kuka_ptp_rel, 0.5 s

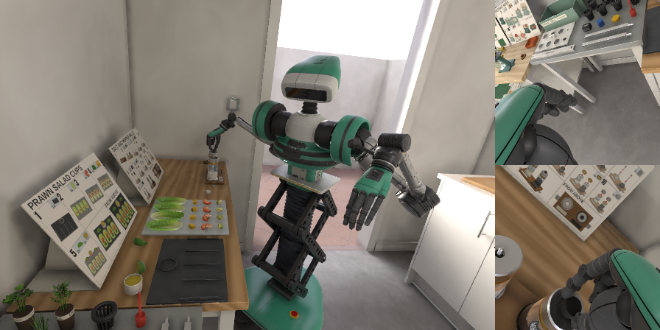R joints -44 5 92 129 73 -83 -20, 67 -577 951, 1 0 -100, 85 -53 1, 3, tips 2 33 125, 27 56 125, 7 45 72, -10 41 63, -22 40 57. L joints -6 56 43 134 67 -97 18, 371 386 1064, 0 0 -100, -100 0 0, 96, tips 15 12 123, 21 -106 124, 4 -106 125, -13 -107 122, -28 -104 102. Torso joints 270. Base. Camera 1052 570 1397, -71 -62 -33, -68 73 10

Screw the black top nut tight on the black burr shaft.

R: GRIP(0.3)
R: SET_thumb({thumb_x 6.0, thumb_y -0.5, thumb_z -0.7})
R: SET_index({index_x -7.2, index_y 3.2, index_z 0.3})
